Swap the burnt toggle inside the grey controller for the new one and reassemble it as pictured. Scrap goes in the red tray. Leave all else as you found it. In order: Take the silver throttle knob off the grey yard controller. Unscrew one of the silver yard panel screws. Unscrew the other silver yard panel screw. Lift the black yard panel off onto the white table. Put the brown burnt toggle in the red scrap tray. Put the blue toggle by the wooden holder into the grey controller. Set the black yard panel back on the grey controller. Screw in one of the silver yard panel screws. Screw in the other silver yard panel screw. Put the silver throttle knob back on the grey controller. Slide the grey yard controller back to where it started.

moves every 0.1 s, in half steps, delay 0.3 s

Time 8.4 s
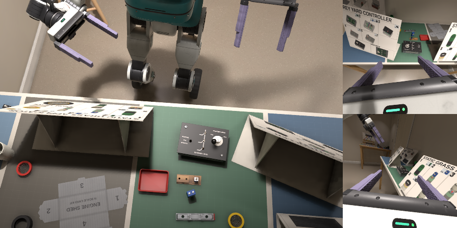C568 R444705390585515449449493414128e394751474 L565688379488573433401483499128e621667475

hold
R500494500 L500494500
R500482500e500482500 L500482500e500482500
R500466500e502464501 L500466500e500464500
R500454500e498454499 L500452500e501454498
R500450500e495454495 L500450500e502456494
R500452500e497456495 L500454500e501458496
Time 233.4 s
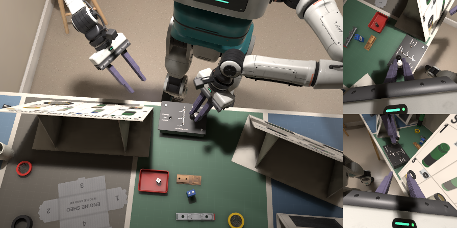C568 R471726367553572455435500424050e403667464 L520732342468592479445500584017e612654339

hold
hold
hold
L502508500
L502514500
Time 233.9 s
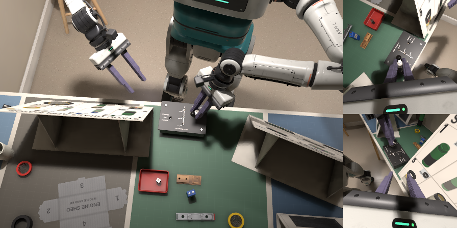C568 R471726367553572455435500424050e403667464 L520735344469593480446500584017e612656339

L502516500500502502500e498502502
L500514500e502504500
L500512500500500500500e496506499
L500512500
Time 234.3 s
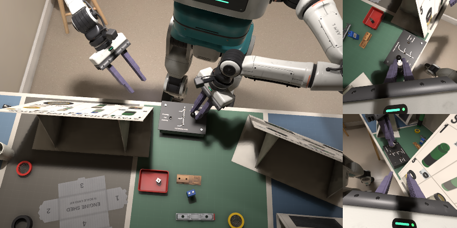C568 R471726367553572455435500424050e403667464 L520737344469593480446500584017e612657339

hold
L498504500
hold
hold
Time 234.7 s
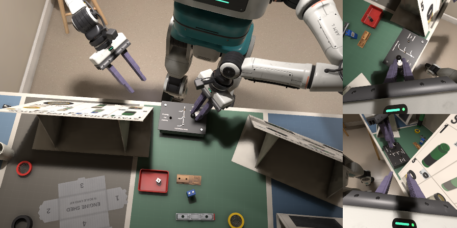C568 R471726367553572455435500424050e403667465 L521740345469593480446500584017e612657338

L500508500
L500514500
L502518502
L504520503
L504528503
L506536503
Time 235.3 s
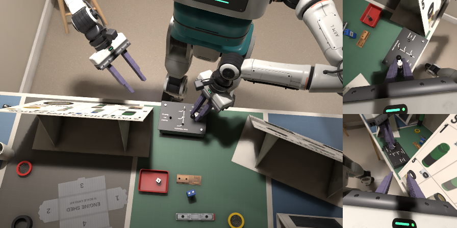C568 R471726367553572455435500424050e403667465 L521741345469593480447500585017e612659338

L505536505
L505534505
L504526503
L502518502
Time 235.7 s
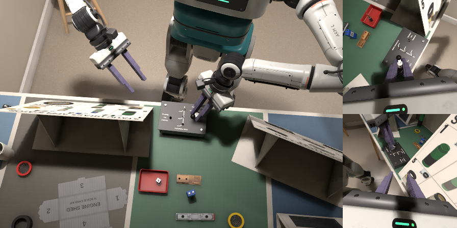C568 R471726367553572455435500424050e403667464 L521741344467592478447501585018e612660338

L500508502
L498500500
L498496500
L498494500
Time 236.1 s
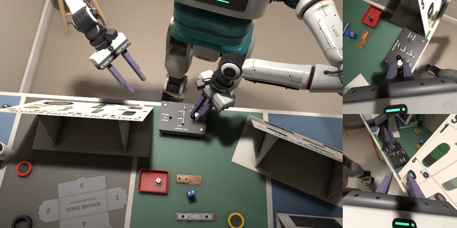C568 R471726367553572455435500424050e403667464 L521741344467592479447501585018e612660338

hold
hold
hold
L500500500
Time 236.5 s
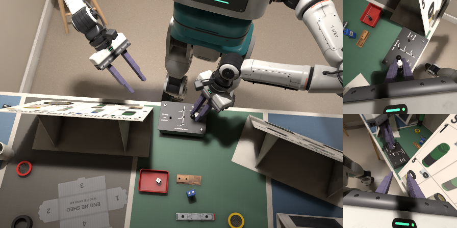C568 R471726367553572455435500424050e403667465 L521741344469593480446500584017e611659338

L500502500500500502532
L500502500
hold
hold
hold
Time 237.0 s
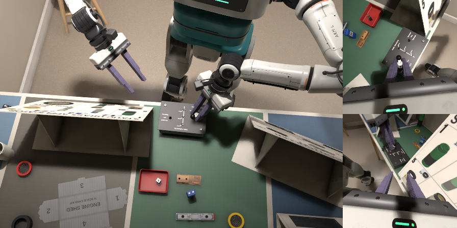C568 R471726367553572455435500424050e403667465 L521741344469593480447500584017e612659338

hold
hold
hold
hold
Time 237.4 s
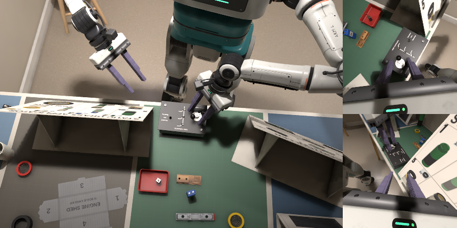C568 R471726367553572455435500424050e403667465 L520741344468593480446500584049e612659338

hold
L502498502
L505484505
L511466506500502500540e511472506
L507456507501508496540
L499456508499518492540
L487474504501534484540
L476494498503546480540
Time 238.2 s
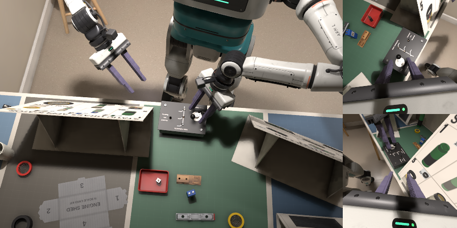C568 R471726367553572455435500424050e403667465 L522738345468593480447500585049e613657339

L468504495505550481525
L468508495505552481500
L472508497505548485500
L474506498504540488500
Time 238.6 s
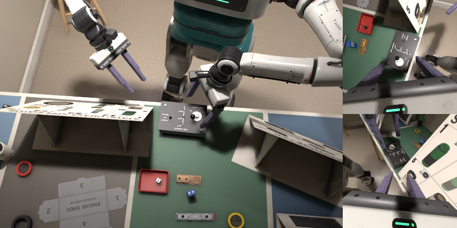C568 R471726367553572455435500424050e403667464 L519732346474596488468504595123e608651339

L482502497503528492500
L488502498503518496500
hold
L498500500500502500500
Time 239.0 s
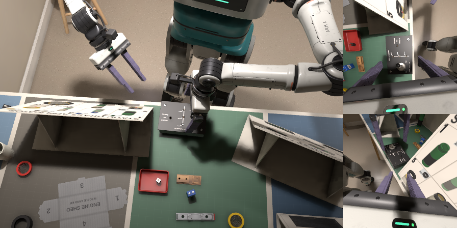C568 R471726367553572455435500424050e403667464 L514733345483599498500502600127e597652337

hold
hold
hold
L498520500
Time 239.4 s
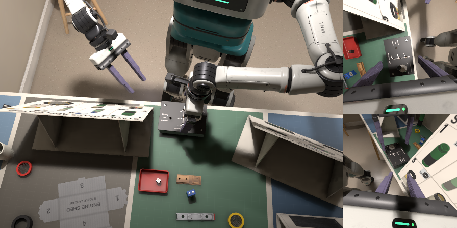C568 R471726367553572455435500424050e403667464 L511733345486599502512500599127e595653337

L494536499
L494540499
L494534499
L494532499
L496532499
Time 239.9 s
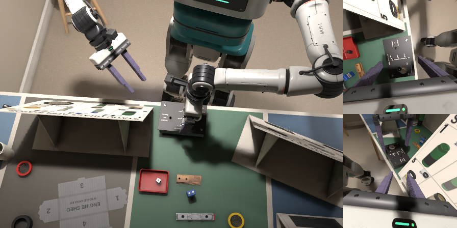C568 R471726367553572455435500424050e403667464 L511736345486599502512500599127e594655337

L496528501
L496524501
hold
L500506500
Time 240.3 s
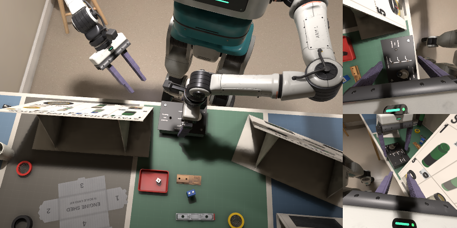C568 R471726367553572455435500424050e403667464 L510745345486599502511500599127e592659336

hold
L500500500500500500460
L500498500500502500460
L500498500500502500460
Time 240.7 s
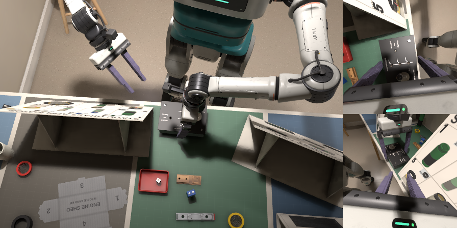C568 R471726367553572455435500424050e403667464 L509748345486599502511500599127e591661336

hold
L500500498500500500460
L500500500500500500490
L500500500500498500490
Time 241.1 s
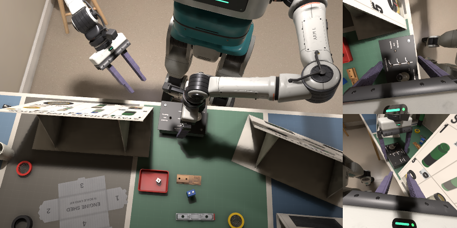C568 R471726367553572455435500424050e403667464 L509748345486599502512500599121e591661336

L500500500500498500490
hold
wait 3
L503488494e504484501
L508480487500502500500e506480501
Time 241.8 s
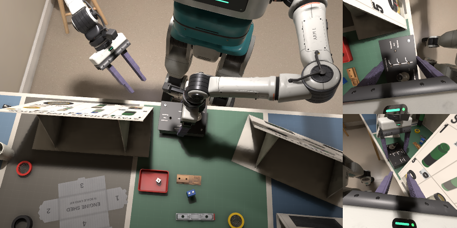C568 R471726367553572455435500424050e403667464 L509748345486599502512500599111e591661336

L521480471500504500500e524488500
L536488455
L543494446500504500500
L544496442
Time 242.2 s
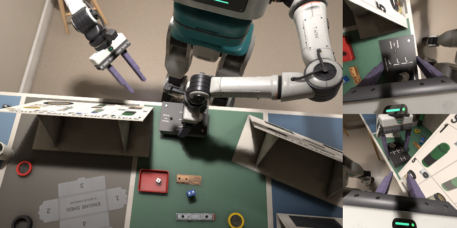C568 R471726367553572455435500424050e403667465 L510746344486599502512500599111e592659336

L544496442498504500500
L543498446498504500500
L533502457500504500500
L523506471
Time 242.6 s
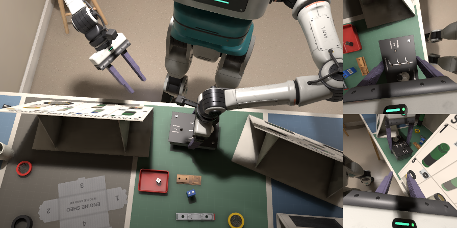C568 R471726367553572455435500424050e403667465 L520745331486599502515500599111e601659337

L510510485
L503516496498500500516
L500512500
hold
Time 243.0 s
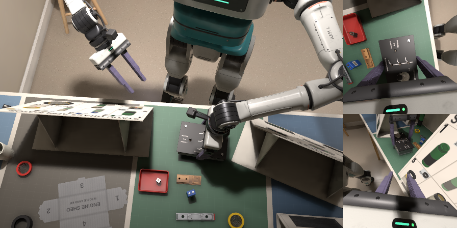C568 R471726367553572455435500424050e403667465 L527746323486599503518500598111e607660337

hold
L500502500500500500500
hold
hold
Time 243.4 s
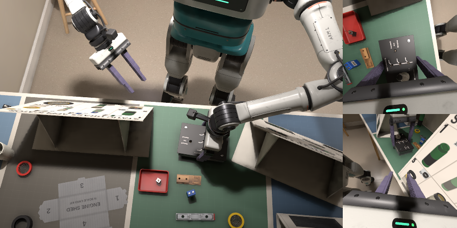C568 R471726367553572455435500424050e403667465 L527748323486599502518500598113e607661337

hold
L502482500
L506460499
L509440497
L511430498
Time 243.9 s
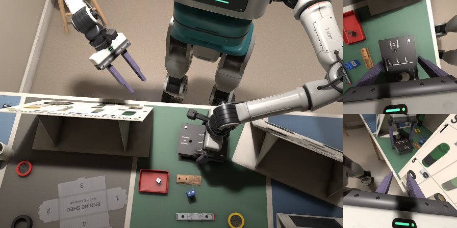C568 R471726367553572455435500424050e403667465 L527748323486599502518500598127e607662337

L511420498
L511418498e513458508
L511424498
L508436499
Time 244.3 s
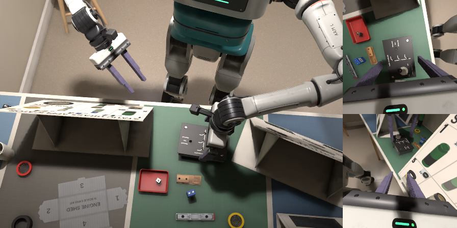C568 R471726367553572455435500424050e403667464 L528739322486599502518501598127e610656338

L506454499
L504470499
L502486500
hold
